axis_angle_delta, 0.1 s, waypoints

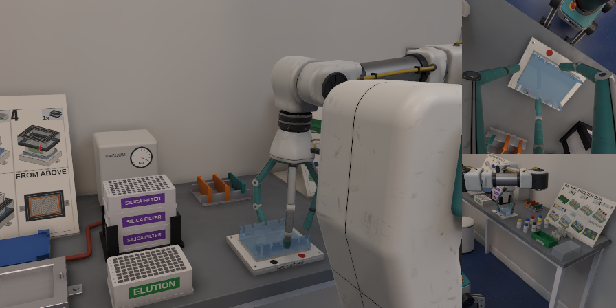R 427 -88 44, 0 0 -100, -3 100 0, 85, tips 0 -48 200, 44 24 200, -44 24 200. Camera -163 280 413, 88 -37 -30, -37 -93 4

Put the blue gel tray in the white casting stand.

position: 0.0 0.1 -0.7; rotation: -0.11 -0.26 -0.96 0.6; gripper: 7.1; thumb: 0.0 0.0 0.0; index: -1.5 -0.3 -0.1; middle: 1.4 -0.2 -0.1
